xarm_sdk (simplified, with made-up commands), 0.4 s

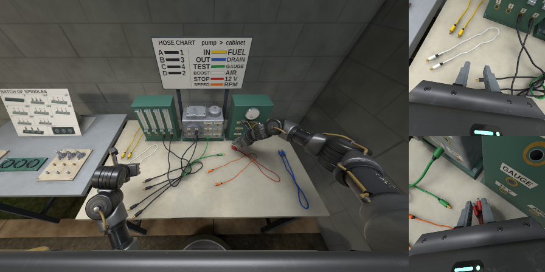R 670 -193 62, 37 44 -82, 77 -64 0, 21. L 452 343 139, 61 18 -77, 18 -98 -8, 31. Base. Head 0 48. Camera 129 0 718, 67 0 -74, 0 -100 0
right.set_servo_cartesian([670.3, -192.8, 62.4, -179.8, -35.1, 49.9])
right.set_gripper_position(165)
left.set_servo_cartesian([452.2, 342.7, 139.1, -174.0, -39.4, 6.6])
left.set_gripper_position(242)
base.move(0.0, 0.0, 0.0)
head.move(0.1, 48.0)

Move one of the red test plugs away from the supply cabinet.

right.set_servo_cartesian([674.0, -191.6, 60.5, -180.1, -35.1, 50.0])
left.set_servo_cartesian([452.0, 342.5, 139.3, -174.0, -39.4, 6.6])
